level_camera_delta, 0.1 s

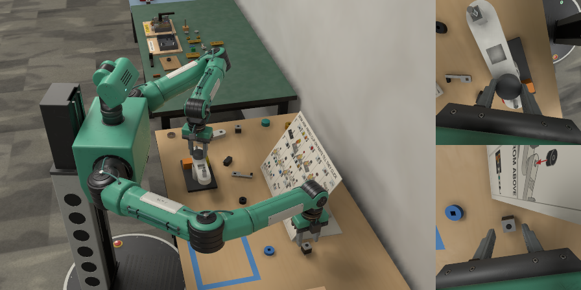R 292 1263 1155, 1 100 0, 94 -1 33, 51. L -86 1188 1545, 1 100 2, -95 0 31, 45. Base. Camera 1325, 0 60 80, 100 1 0

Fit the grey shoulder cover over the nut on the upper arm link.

R500500500 L500506501500500500490 B500500500
